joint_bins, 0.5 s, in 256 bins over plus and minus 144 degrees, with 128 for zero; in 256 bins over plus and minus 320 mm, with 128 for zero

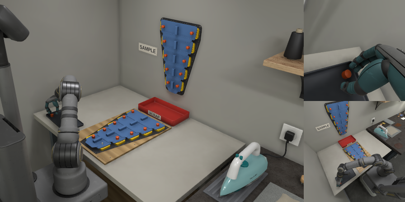R joints -48 39 14 73 29 53 -76, 264 500 34, 0 0 -100, -48 88 0, 32, tips 12 17 105, 17 61 106, 4 62 105. Torso joints 483. Base. Camera -379 -830 809, 66 60 -44, 69 -73 4

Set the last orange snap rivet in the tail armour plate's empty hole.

119 121 120 139 125 110 153 100 128 128 128 128 128 128 128 128 128 128 128 128 128
